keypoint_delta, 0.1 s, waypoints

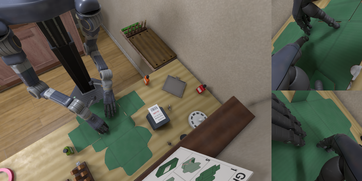R -169 939 182, 2 100 -2, 84 -3 -54, 96, tips 14 -14 122, 20 102 125, 3 109 123, -12 105 122, -28 103 103. L -133 945 321, 2 99 -10, -12 10 99, 96, tips 15 -21 106, 27 -144 97, 5 -154 102, -18 -145 98, -38 -123 85. Base. Camera 953, 7 90 42, 100 -7 0

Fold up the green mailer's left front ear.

R498525501499497501490504508t501517504i500495501m500491503r500501500l500501499 L504496502499500494496499503t502500500i500500500m500500500r500501500l500500500 B500500500
